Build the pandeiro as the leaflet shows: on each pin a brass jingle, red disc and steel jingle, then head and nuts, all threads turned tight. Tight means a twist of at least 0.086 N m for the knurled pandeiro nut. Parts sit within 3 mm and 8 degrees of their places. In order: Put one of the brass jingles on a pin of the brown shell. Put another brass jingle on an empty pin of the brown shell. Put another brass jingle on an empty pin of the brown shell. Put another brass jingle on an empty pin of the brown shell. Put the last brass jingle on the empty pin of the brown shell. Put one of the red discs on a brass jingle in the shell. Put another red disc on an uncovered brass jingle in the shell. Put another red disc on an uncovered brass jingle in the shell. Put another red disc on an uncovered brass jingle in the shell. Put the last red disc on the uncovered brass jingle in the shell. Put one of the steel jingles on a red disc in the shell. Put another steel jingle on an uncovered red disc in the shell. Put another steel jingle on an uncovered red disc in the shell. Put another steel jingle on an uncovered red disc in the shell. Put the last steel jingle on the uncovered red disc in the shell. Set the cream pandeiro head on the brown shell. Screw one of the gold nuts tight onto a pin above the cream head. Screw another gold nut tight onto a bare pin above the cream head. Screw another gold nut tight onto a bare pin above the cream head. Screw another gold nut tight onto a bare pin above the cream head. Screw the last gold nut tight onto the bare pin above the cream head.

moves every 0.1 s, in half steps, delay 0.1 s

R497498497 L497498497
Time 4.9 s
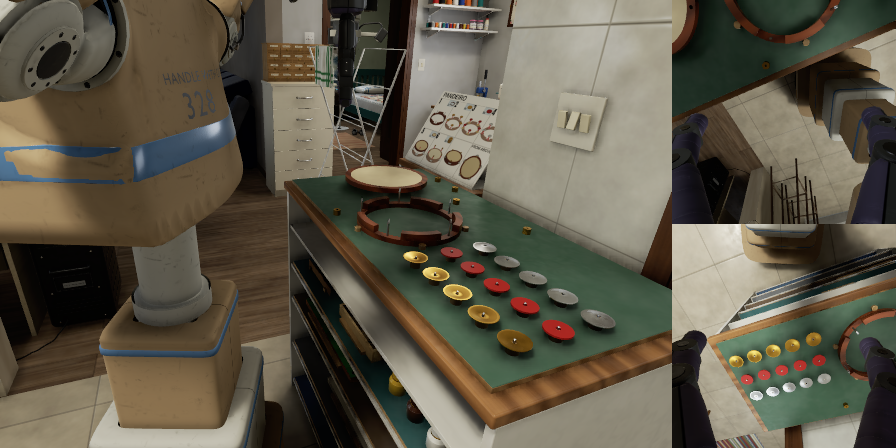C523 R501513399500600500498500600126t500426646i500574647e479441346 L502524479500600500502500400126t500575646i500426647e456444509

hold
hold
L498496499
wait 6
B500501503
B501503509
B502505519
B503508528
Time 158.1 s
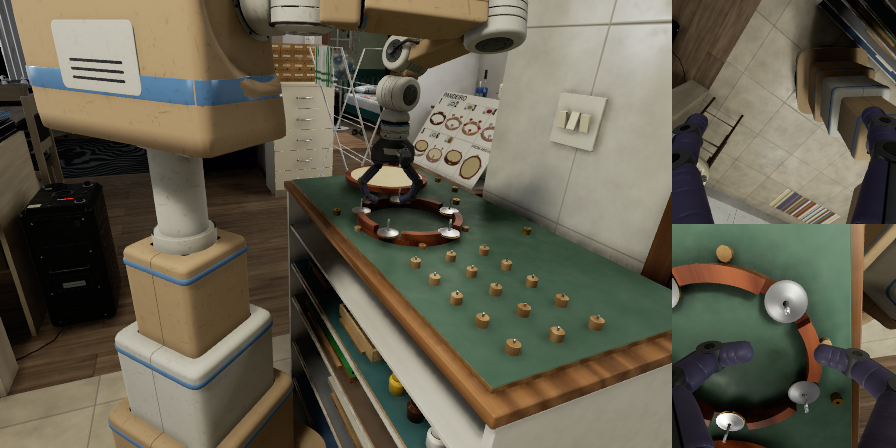C523 R529578460500600501400500493046t500468630i500531631e558486420 L381511541500600500588500453126t500575646i500426647e337422508

R487496591500604500500e475494585
R486498594500608500500e469492584
R488496593502608499500e465494579
R488496595502608499500
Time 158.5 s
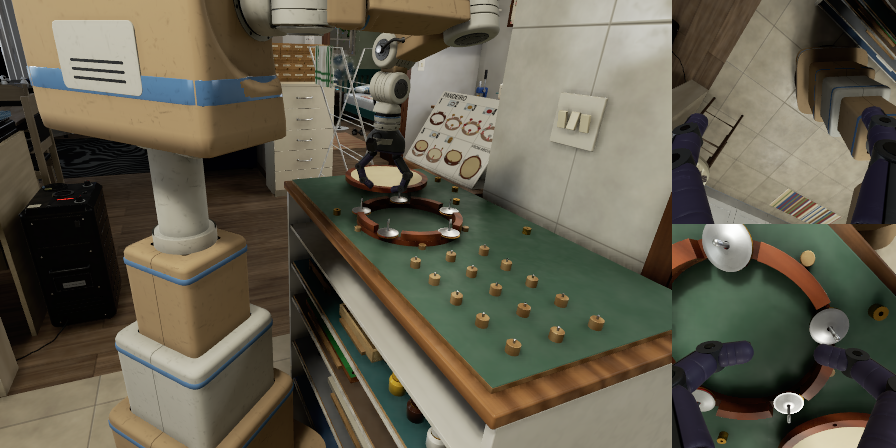C523 R526577479500600500422500562046t500468630i500531631e553484437 L381511542500600500588500453126t500575646i500426647e336423507

R487498591502606499500
R486498594502608499500e449502574
R488498593502608499500e442494578
R490496593502606499500e436496571
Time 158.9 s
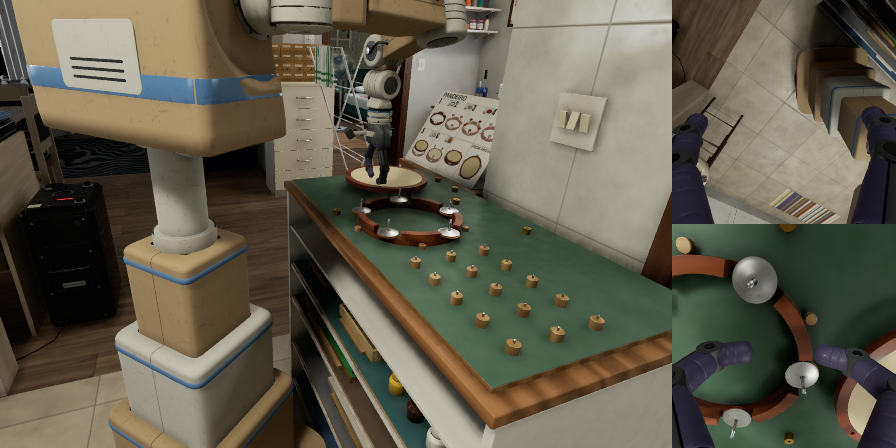C523 R524577501500600500494500600046t500468630i500531631e541484456 L381511542500600500588500453126t500575646i500426647e336422507

R489496589502602499500e430510567
R491496582502594499500
R492496559502570499500
R494498537502548499500
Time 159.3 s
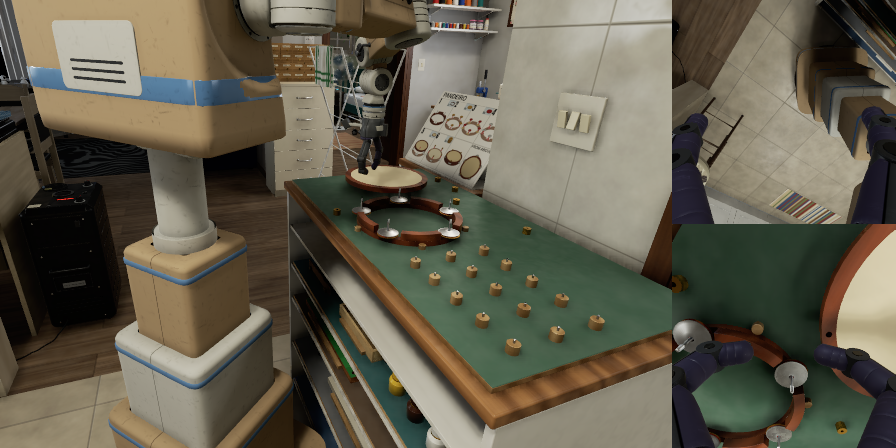C523 R522577517499600500551501586046t500468630i500531631e530486466 L380511542500600500588500453126t500575646i500426647e336423507

R500498515502522499500
R501498504502508499500
hold
hold
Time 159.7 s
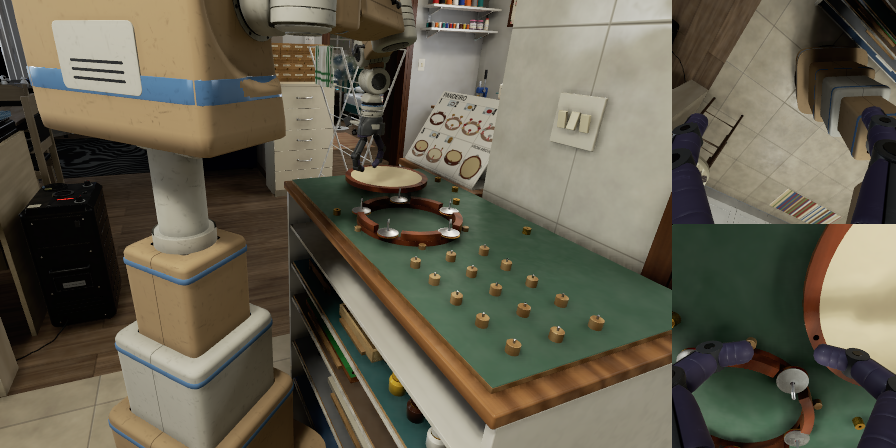C523 R522577520500600500564500577046t500468630i500531631e524488470 L380511542500600500588500453126t500575646i500426647e336423507

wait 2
R500498494
R502498493
hold
R500496494
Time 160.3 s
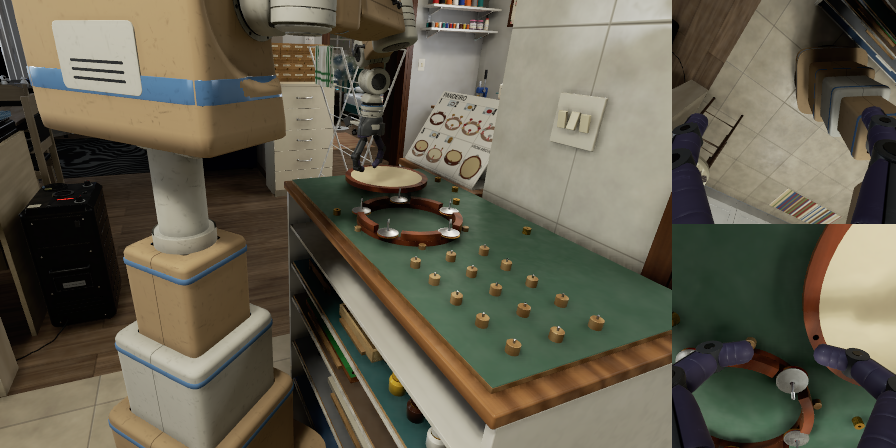C523 R522577520500600500563500577046t500468630i500531631e525488470 L380511542500600500588500453126t500575646i500426647e336423507

hold
hold
hold
L496496499501494498500
L491494505503484497500
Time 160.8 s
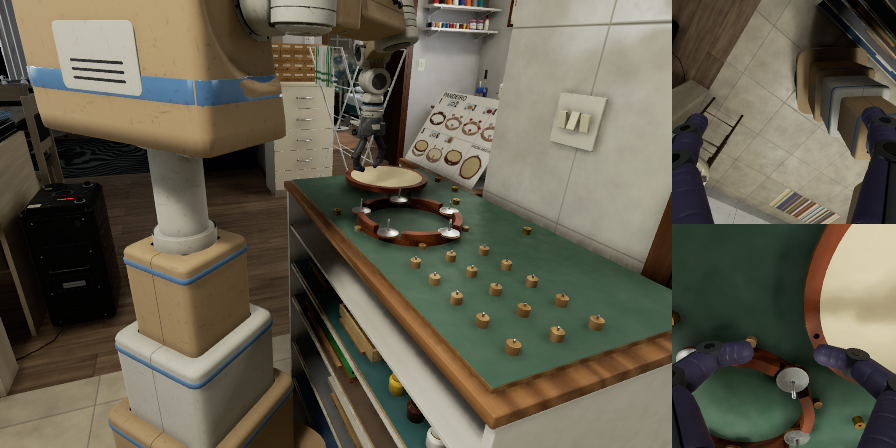C523 R522577520500600500563500577046t500468630i500531631e525488470 L380511542500600500588500453126t500575646i500426647e336423507

R499498496 L483494511503472495500
L476494518503460491500e476508497
L469492522505446488500e466512491
L461494524504434484500e457518490
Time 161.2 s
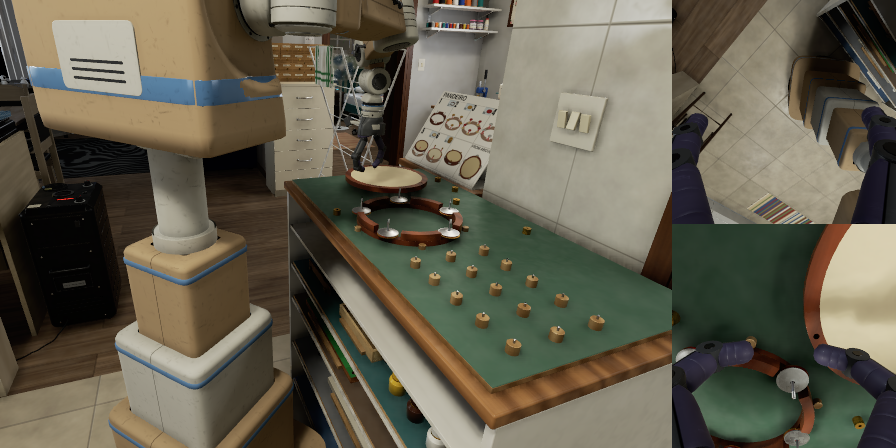C523 R522577520500600500563500577046t500468630i500531631e525488470 L377510545504600502595497469126t500575646i500426647e332424506

L455498526501426483500e451524489
L452502527498418480500e447530489
L447508526495410476500e442540488
L444518523490400474500e438550487
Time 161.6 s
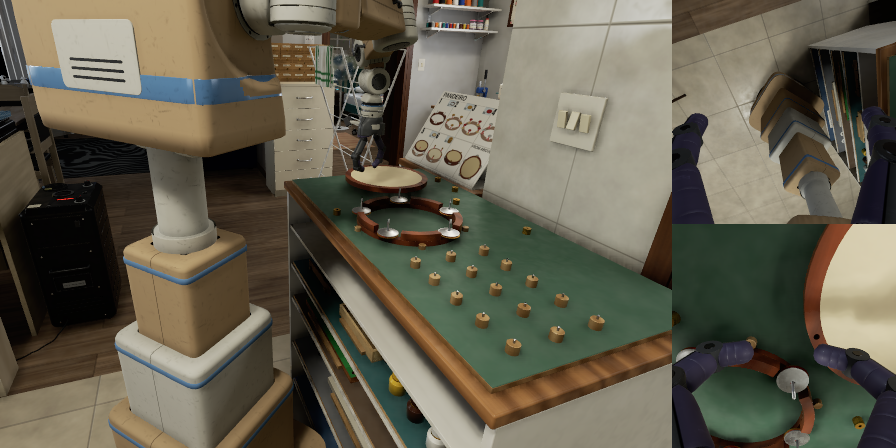C523 R522577520500600500563500577046t500468630i500531631e525488470 L369510551514599507597485520126t500575646i500426647e321429503

L445528518486398473500e441556490
L450538515479392471500e440566495
L460550512472392469500e446574501
L473562506466390468500e452582508
